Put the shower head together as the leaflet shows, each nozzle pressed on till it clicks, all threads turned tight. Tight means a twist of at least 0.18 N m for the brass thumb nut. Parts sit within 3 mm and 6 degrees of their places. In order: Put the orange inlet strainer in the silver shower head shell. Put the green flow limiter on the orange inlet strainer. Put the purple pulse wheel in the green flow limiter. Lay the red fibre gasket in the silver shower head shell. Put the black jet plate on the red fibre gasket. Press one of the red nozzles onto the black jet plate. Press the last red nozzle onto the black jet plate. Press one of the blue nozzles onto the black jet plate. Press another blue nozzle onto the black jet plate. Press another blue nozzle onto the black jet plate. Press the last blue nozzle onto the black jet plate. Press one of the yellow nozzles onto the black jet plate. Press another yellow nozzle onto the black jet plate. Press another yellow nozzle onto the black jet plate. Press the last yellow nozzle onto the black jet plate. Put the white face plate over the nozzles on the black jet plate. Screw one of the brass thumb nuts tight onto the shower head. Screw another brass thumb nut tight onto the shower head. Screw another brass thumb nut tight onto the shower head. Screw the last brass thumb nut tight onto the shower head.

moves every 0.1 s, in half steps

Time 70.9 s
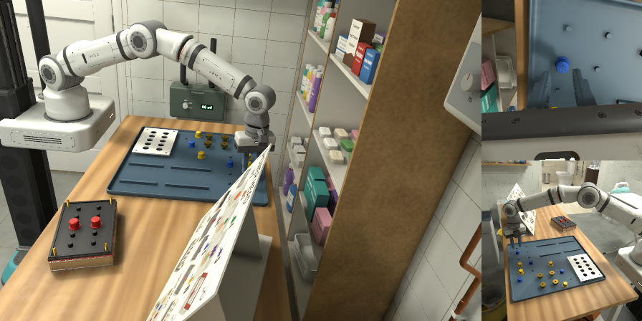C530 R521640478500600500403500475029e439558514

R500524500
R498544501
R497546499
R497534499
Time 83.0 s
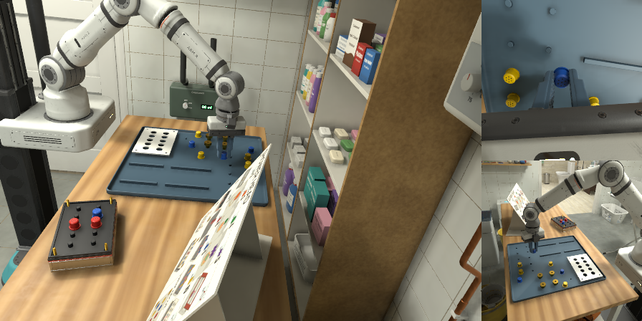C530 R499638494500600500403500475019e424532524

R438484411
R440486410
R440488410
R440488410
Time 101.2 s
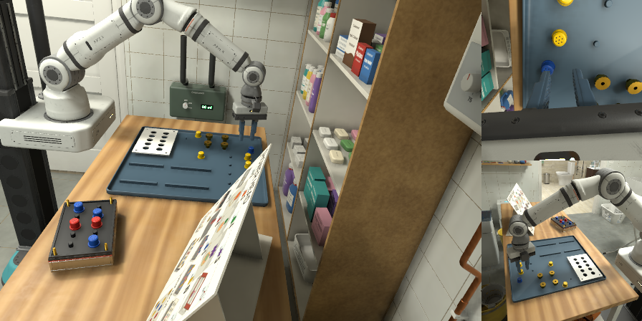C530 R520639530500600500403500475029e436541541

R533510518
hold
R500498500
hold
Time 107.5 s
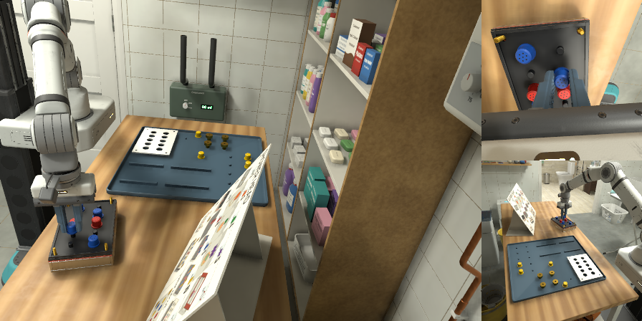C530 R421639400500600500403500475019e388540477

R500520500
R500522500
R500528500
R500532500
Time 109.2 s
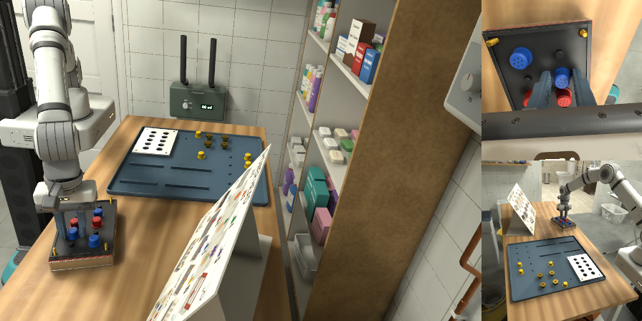C530 R421642400499600500403499475029e388542476

hold
hold
hold
R497468504
R498442513
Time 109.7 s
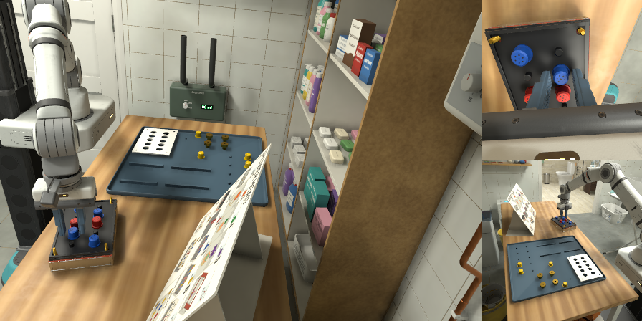C530 R421638400499600500403499475029e388541477

R508444546499500498500
R521470582
R533486601
R539492602
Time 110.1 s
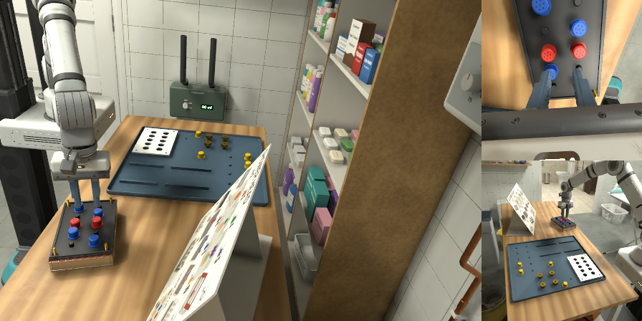C530 R426632417500600500403500475029e388529487

R541496598
R543498597
R545500596
R547502595
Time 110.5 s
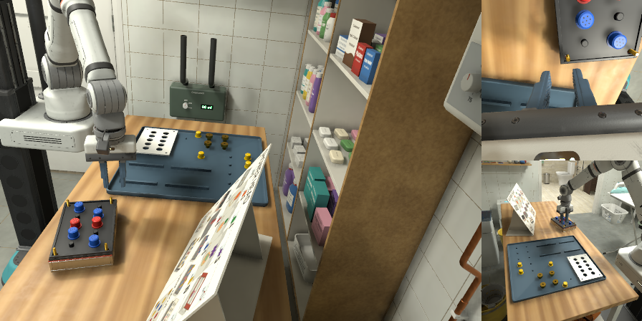C530 R435632438500600500403500475029e391521499

R547502595
R549504596
R549504596
R548504594
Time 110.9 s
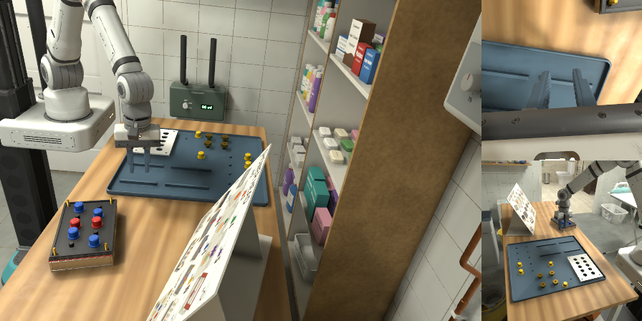C530 R445633458500600500403500475029e394517510

R548506594
R550506593
R553508594
R552508592
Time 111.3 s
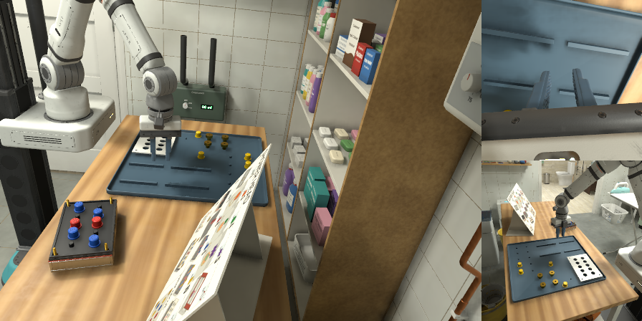C530 R456635478500600500403500476029e398515518

R552508592
R552508592
R554510592
R555512591
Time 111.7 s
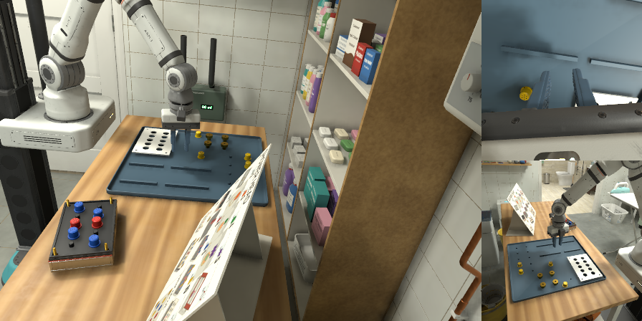C530 R467636498500600500403500475029e404515527

R558512587
R558514582
R552516565
R544516546
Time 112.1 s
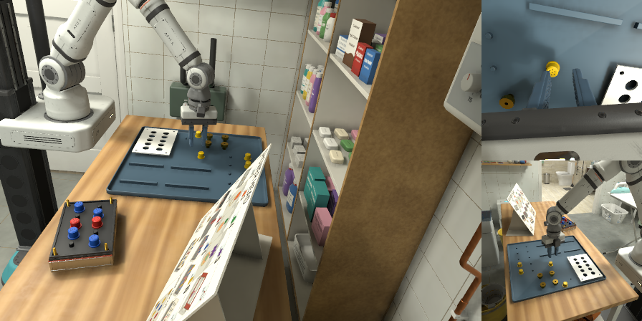C530 R478640513499600500403499475029e412518533

R527510524
R509504509
hold
hold
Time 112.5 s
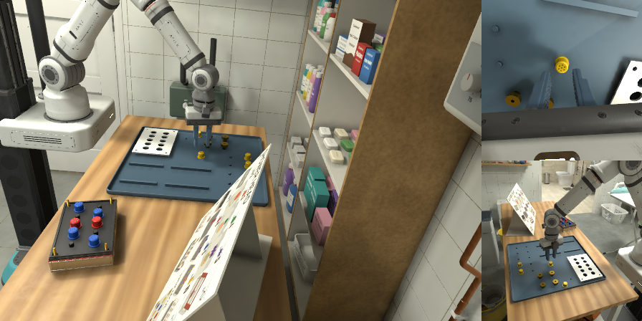C530 R481641515500600500403500475029e414520534

hold
R500522500
R500544500
R502548499
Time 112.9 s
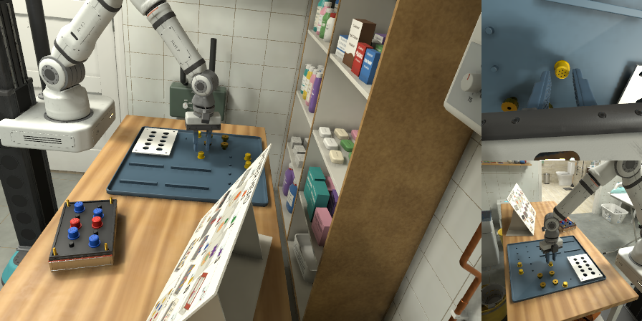C530 R481647515500600500403500475029e417522534

R500536500
R497522499
R498514501
R500506500
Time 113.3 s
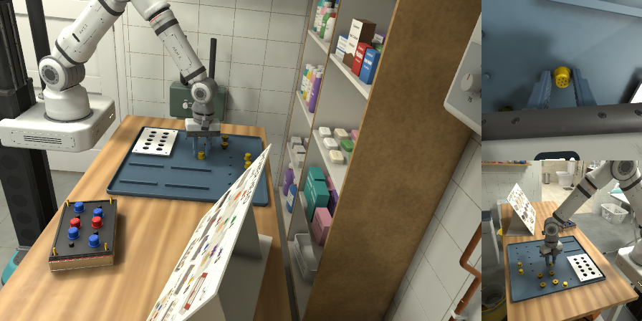C530 R481651515500600500403500475029e419525533

R500502500
hold
hold
R500500500500500500481
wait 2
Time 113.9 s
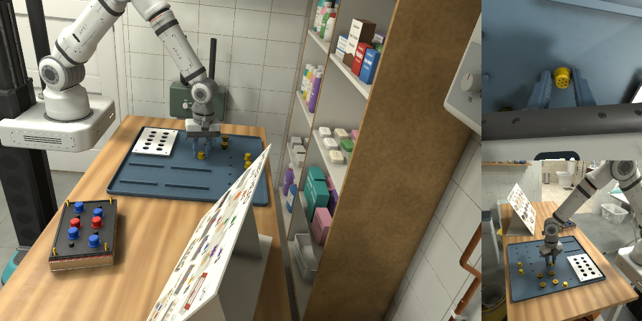C530 R481651515500600500403500475023e420525533

hold
hold
hold
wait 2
R491470489
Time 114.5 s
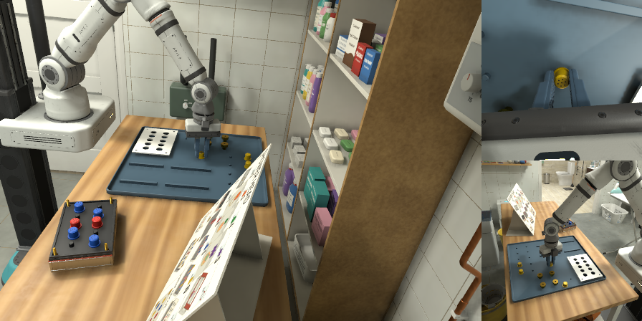C530 R481651515500600500403500475019e420525533

R482442471
R466436443
R452450422500500500500
R446464409
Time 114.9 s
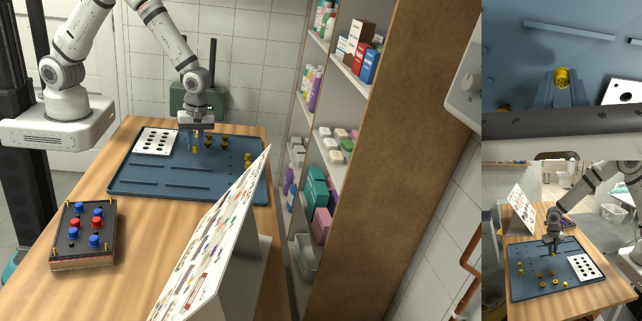C530 R474640504500600500403500475019e410519529

R443470406
R442478404
R442482404
R442484404
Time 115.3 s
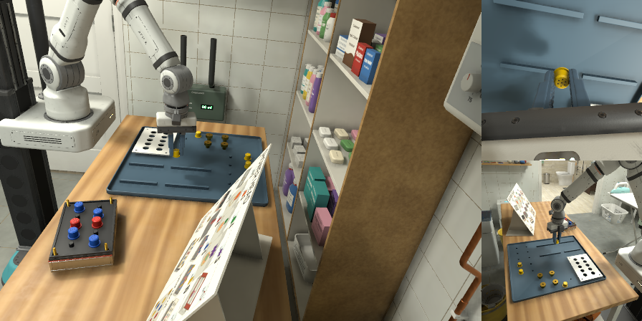C530 R462635484500600501403501475019e402516522

R442484404
R441488402
R441490402
R442492404
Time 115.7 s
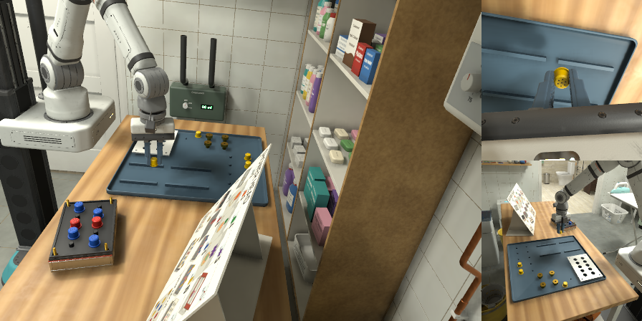C530 R450632464500600500403501475019e396516513

R442492404
R441494402
R443496402
R442500404
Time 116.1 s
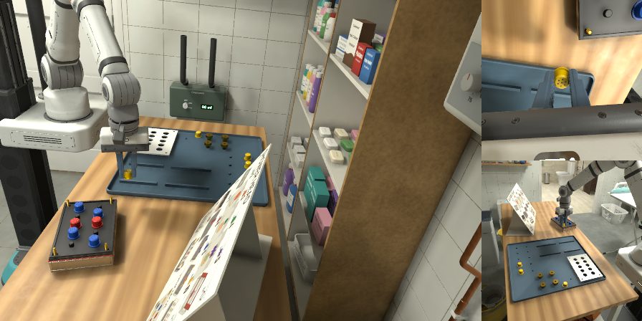C530 R438631443500600501403500475019e391519504

R445502409
R452508422
R463510438
R480508465
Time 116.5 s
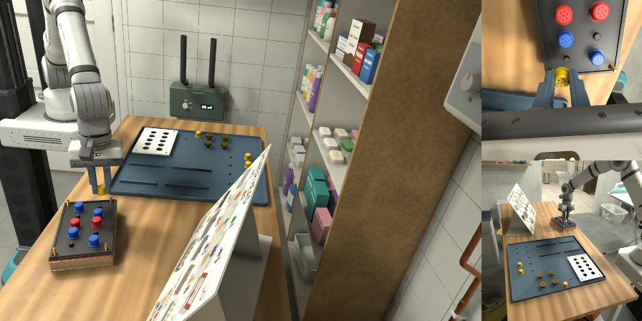C530 R427632426500600500403500475019e388524494

R493502488
hold
hold
R501516502
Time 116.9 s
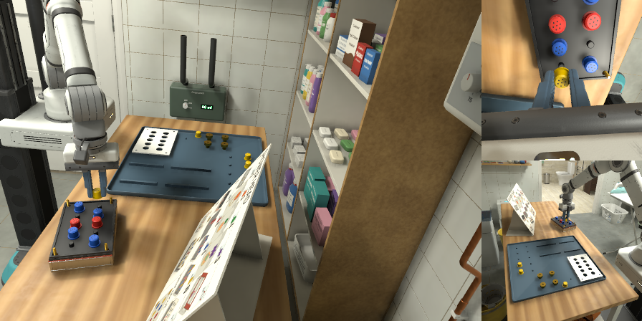C530 R427633425500600500403500475019e388524493

R502528503
R501532502
R500526500
R500522500
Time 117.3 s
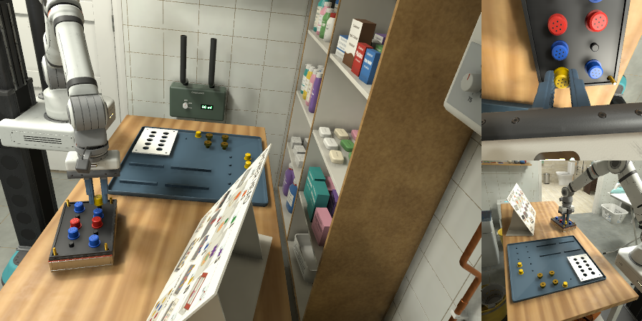C530 R427638425500600500403500475019e389527491

R500520500
R500522500
R498526501
R501530502
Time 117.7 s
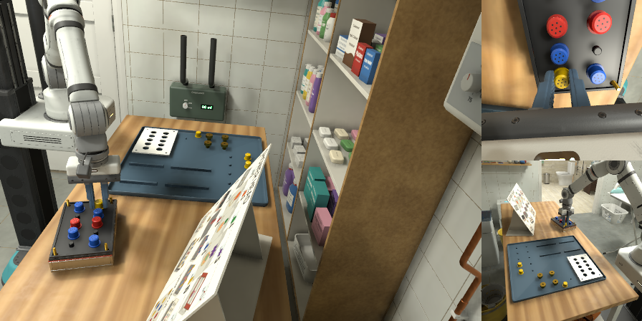C530 R427642425500600500403500475019e390528490

R501532502
hold
R499524503
R499514503
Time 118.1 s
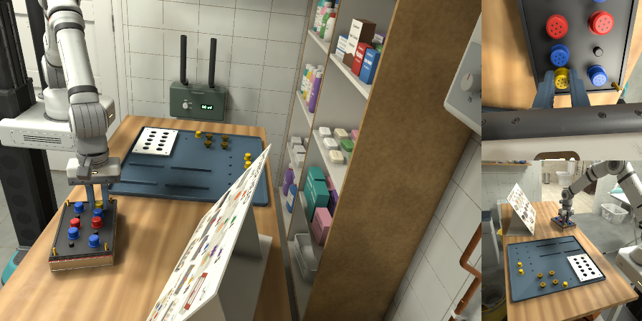C530 R427642425500600499403500475019e390528490

R499502503
R499500503
hold
hold
R501500502503500501511
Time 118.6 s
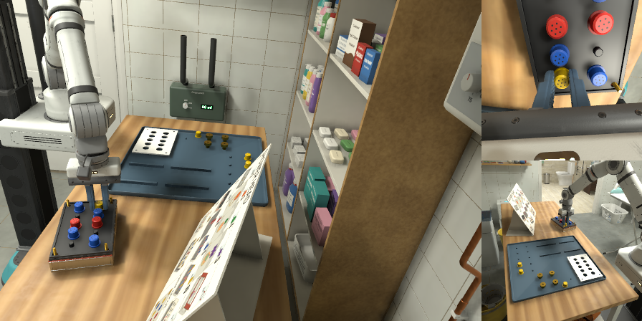C530 R427642425500600499403500475019e390528490

hold
R500500500500500500500
hold
hold
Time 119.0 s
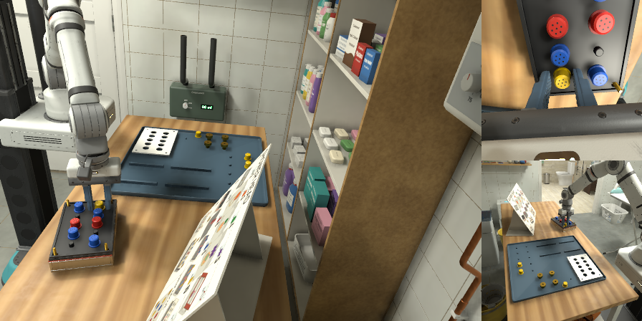C530 R427642425500600500403500475030e390528490

hold
R497466504
R501434511
R524430539
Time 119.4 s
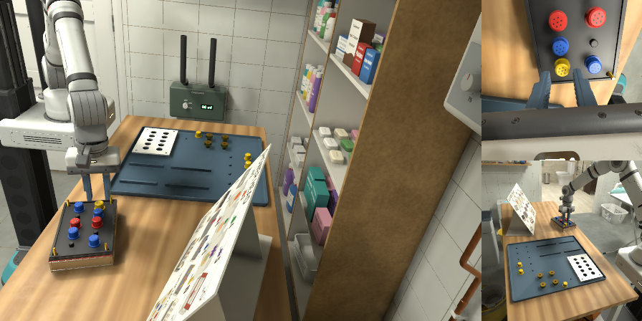C530 R427634427500600500403500475030e388525493

R551452566
R572474579
R579486580
R581496579
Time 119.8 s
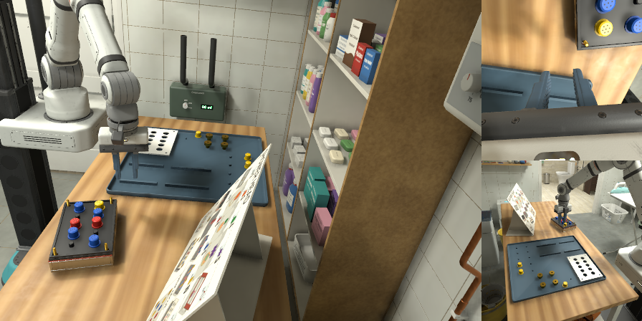C530 R442629443500600500403500475030e392520503

R582500578
R584502577
R585504574
R585508574
